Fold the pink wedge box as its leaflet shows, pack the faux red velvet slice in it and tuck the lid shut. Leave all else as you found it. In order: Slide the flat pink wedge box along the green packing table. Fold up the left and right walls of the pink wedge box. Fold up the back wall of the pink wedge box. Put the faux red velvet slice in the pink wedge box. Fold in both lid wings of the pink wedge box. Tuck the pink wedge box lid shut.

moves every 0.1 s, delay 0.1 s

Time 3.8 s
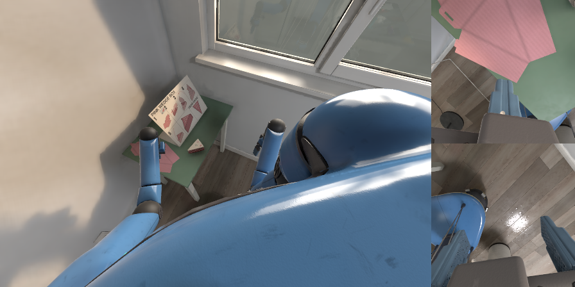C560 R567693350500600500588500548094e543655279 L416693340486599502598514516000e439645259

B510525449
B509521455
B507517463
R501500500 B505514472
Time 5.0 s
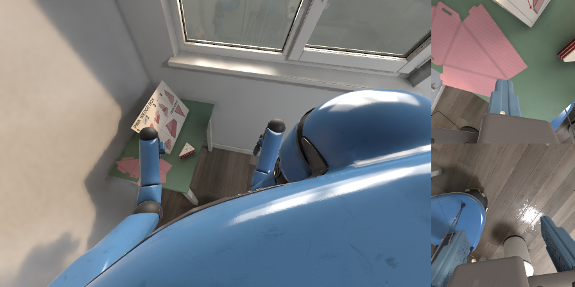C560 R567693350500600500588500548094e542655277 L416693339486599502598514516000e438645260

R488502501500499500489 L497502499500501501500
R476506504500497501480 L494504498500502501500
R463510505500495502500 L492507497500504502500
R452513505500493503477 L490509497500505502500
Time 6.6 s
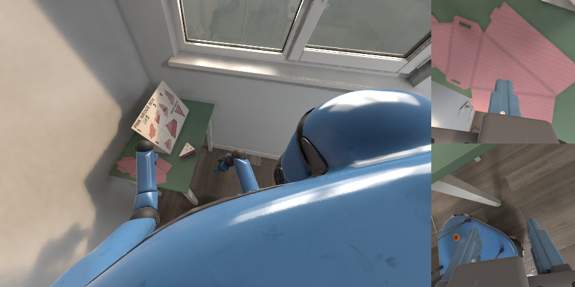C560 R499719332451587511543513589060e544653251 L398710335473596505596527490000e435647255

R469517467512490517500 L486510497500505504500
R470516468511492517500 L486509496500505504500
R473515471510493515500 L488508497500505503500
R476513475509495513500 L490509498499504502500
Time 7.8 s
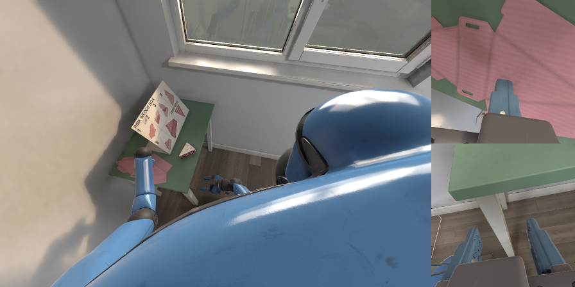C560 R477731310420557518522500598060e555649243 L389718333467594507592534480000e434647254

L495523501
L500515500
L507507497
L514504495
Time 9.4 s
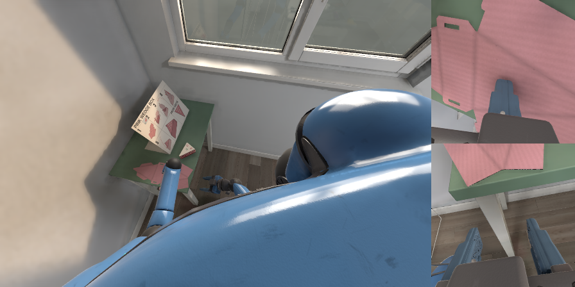C560 R477731310420557518522500598060e555649244 L427726322465594508591535480000e445653240

L500500501500500500510
L500499501500500500505
hold
R500500500
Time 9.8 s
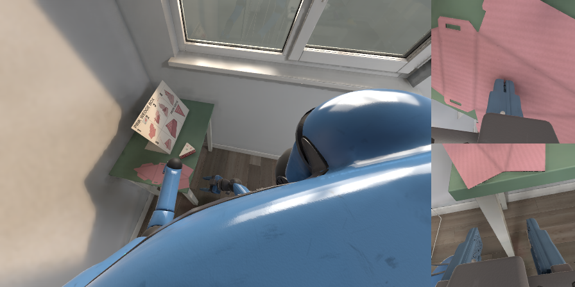C560 R478731310420557518522500598060e555649243 L427726323465593508591536480008e446653240

hold
hold
L500503500
L500506500
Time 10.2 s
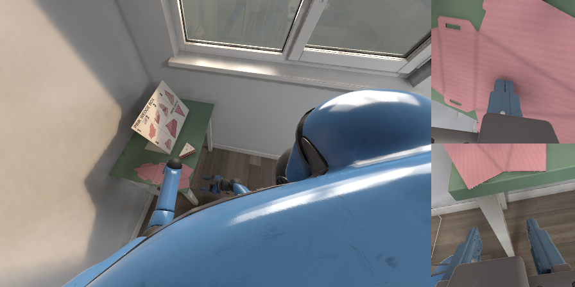C560 R477731310420557518522500598060e555649243 L427726323466594508591535480000e445653240

L504506498
L510506496
L516506493
L518507492
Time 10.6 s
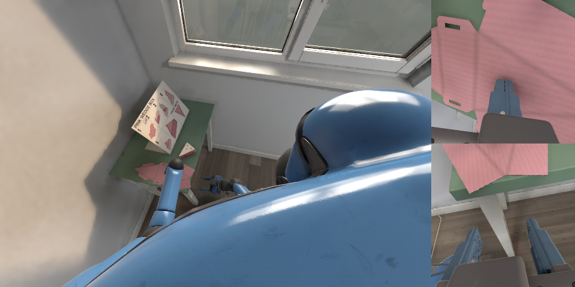C560 R477731311420557518522500598060e555649244 L429726323465593509591536480000e446653240

L516506492
L513506492
L508506494
L503507497
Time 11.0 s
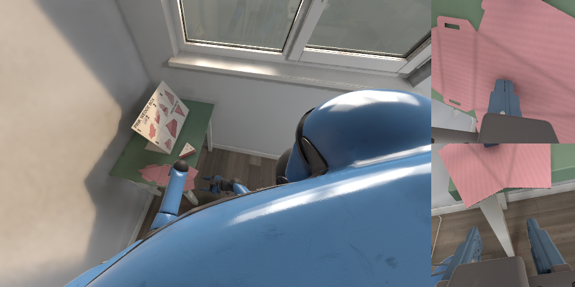C560 R477731310420557518522500598060e554649244 L435726320465593509591536480000e447653238

hold
hold
R490502510500497500500 L501506498497500491500
R479504518500494500500 L501507498495500483500
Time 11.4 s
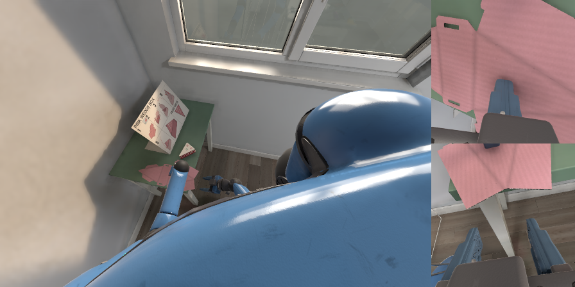C560 R477731311420557517521500598060e555649244 L436726320467594508592534480000e447653238

R475502516500495500500 L500508499495500481500
R477500508 L500507498495500481500
R484497503 L500506498496500482500
R492495501 L500506498496500482500
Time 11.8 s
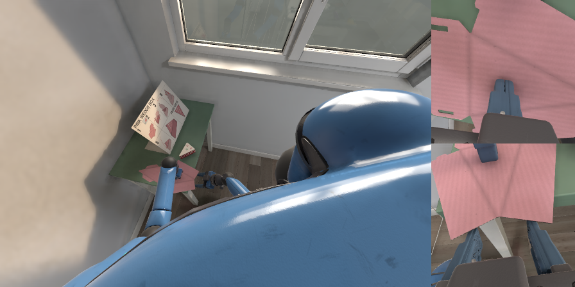C560 R467732316419557513516500599060e551653254 L436727320494600502597506478000e444653240

R496491501 L501505498495499482500
R497487502500500500470 L501505498495499482500
R498485502 L501505498496500482500
R498485502 L501506498496500483500
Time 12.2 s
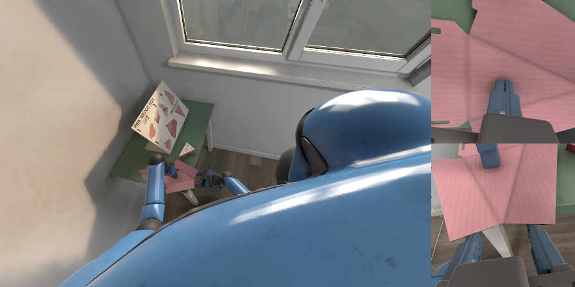C560 R466728316419558513516500599060e552652254 L435726320521598496595479479000e440651246

R498487501 L501507498497500489500
R498489501500500500477
R499493501
hold
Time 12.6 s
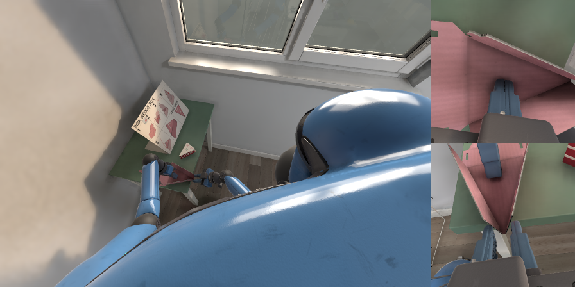C560 R465723316420558513516500599022e554652252 L435726320534594493592466479000e436649250

hold
R499500501500500500500
R495499501499500496500
R491499501498500490500
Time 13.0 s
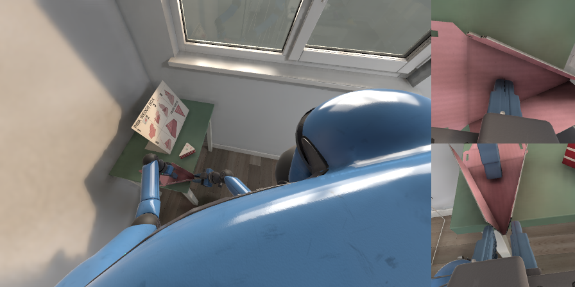C560 R465723316420559513516500599022e554652252 L435726320533594493592466479000e436649250

R492500501497499483500
R495500502496499478500
R497500502496500473500
R498500501496500468490
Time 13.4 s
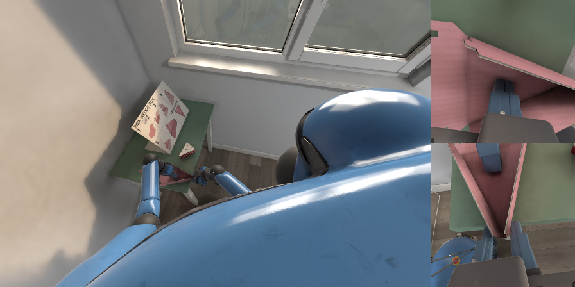C560 R462722317439579508515501599022e553653257 L435726320533594493592466479000e436649250

R500500502495501467490
R500499502495501468490
R500499501496500477500
R500499501498500489491
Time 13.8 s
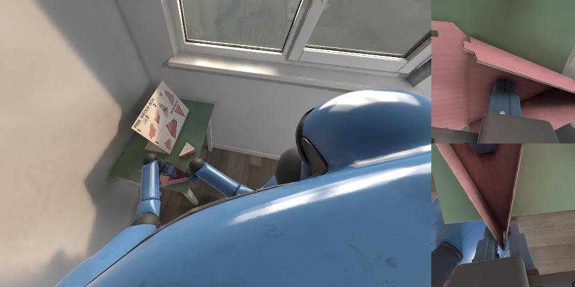C560 R463722317482598503516500599017e541655270 L435726320533594493592466479000e436649250

R500500501500500496491 L501499500500498501500
R499501501500500499500 L499490503500494502540
R500501500 L490479502500495505540
L477470499501498508540
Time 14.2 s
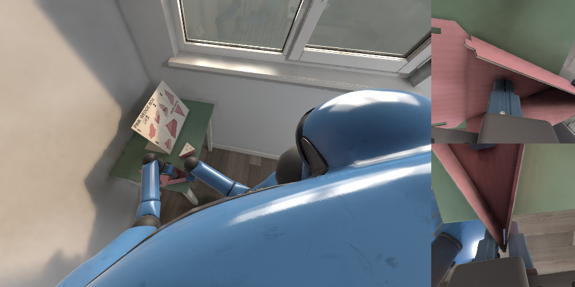C560 R463721317488599502516500599016e537655273 L435723320531595495594468484000e437650248

L468470490502499511540
L461474481502500513540
L465485474502500513540
L475496470502500512540
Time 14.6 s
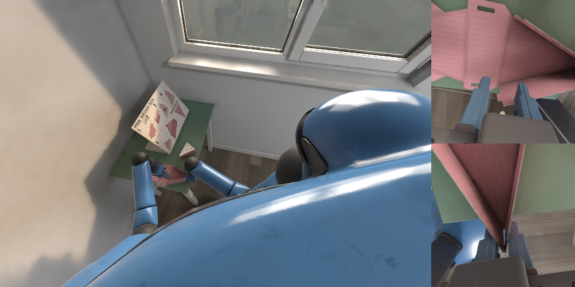C560 R463721317488599502516500599016e537655273 L420711315514599498598485485040e438652242

L486506471501501509540
L494513477500501506540
L498512487500500504529
hold
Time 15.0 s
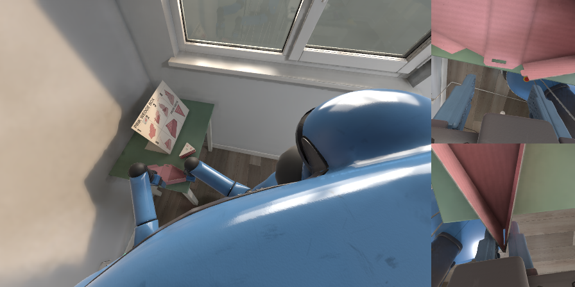C560 R463721317488599502516500599016e537655273 L415714304503600500599497484077e441654230

hold
L500500500
hold
hold
L503511501
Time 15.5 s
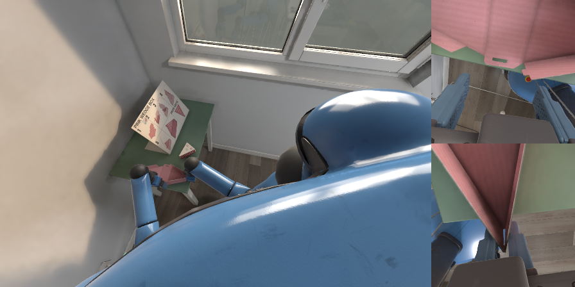C560 R463721317488599502516500599016e537655273 L415715303502600500599498484085e442654228

L504522502500499500500
L503524502
L502521502
L502515501
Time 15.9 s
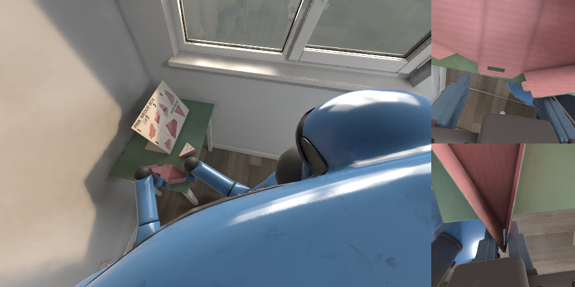C560 R463721317488599502516500599016e537655273 L416724304502600500599498485085e442654229

L502509501
L504505500
L506502499
L506501499
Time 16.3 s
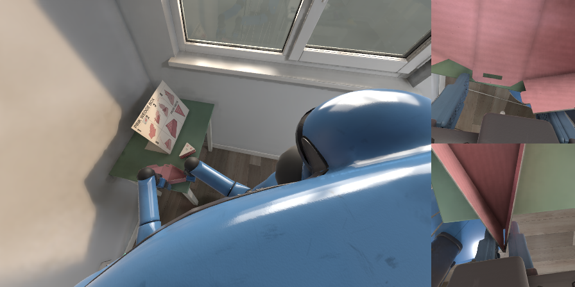C560 R463722317488599502516500599016e537655273 L417727304501600500599499485085e442654230

L504499499
L503496499
L503493500
L503491500500500500500
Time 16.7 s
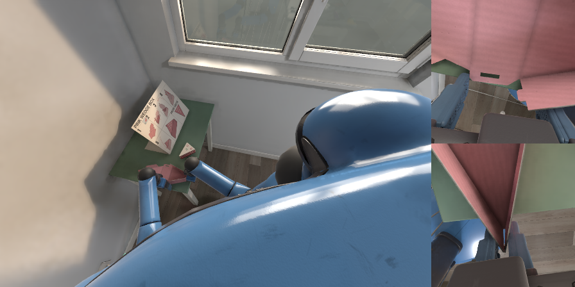C560 R463721317488599502516500599016e537655273 L418726304501600500599499485085e442654229

L504490499500500501500
L506489499
L507488499500501500500
L509489499501501502500
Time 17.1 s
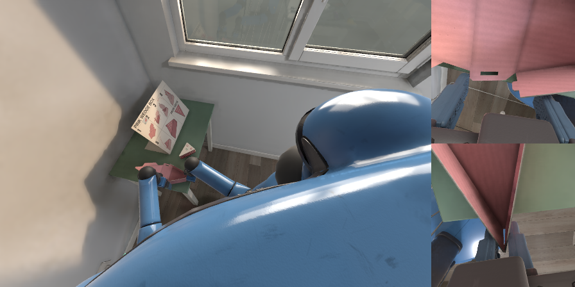C560 R463721317488599502516500599016e537655273 L419721304499600500599501486085e443655228

L511491498502501505500
L512493498503501507500
L512496498503500509500
L513498498504500510500
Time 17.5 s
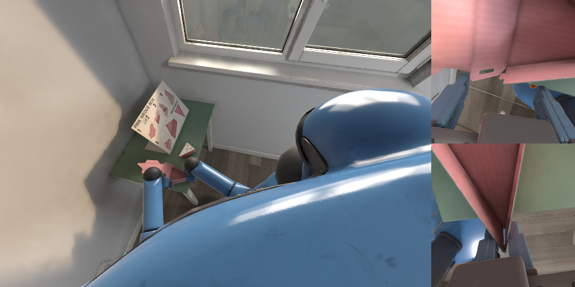C560 R463721317488599502516500599016e537655273 L423718304491600503598509485085e444655223

L513500498504501511500
L513501498504500511500
L512502498504500510500
L511503499503500508500
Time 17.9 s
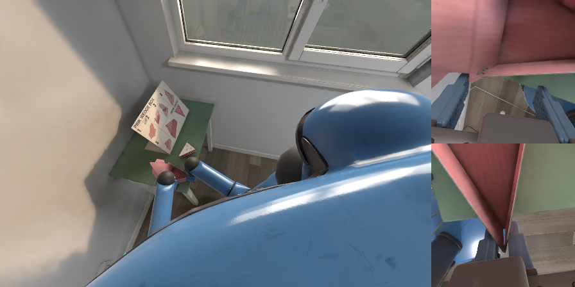C560 R463721317488599502516500599016e537655273 L429717303472595510595529487085e445655218

L511503500502500505500
L511501501
L511501502
L509501502
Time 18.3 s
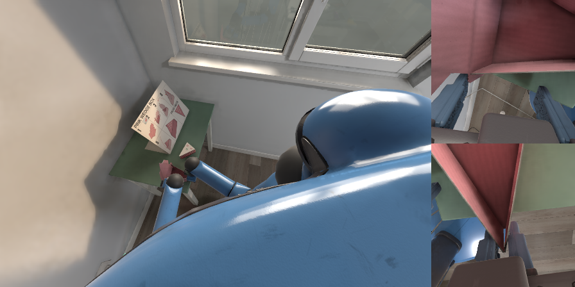C560 R464722317489599502515500599016e538655273 L432718302464593512592537489087e445655216

hold
hold
hold
L500500501500501498500
R494501500 L493500498500500498500
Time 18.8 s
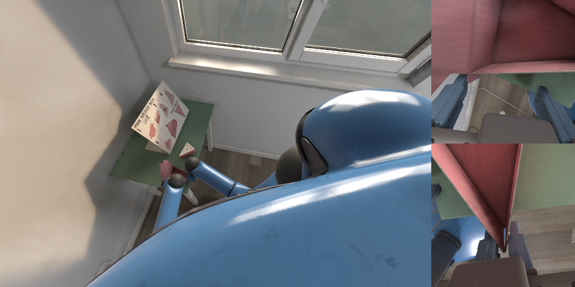C560 R464722317489599502515500599016e538655273 L433718302464593512592537489087e445655216

R490501501 L488498490
R489501502 L486493484500500499487
R488501501 L491485485501502499500
R488501501 L500478490502505499474
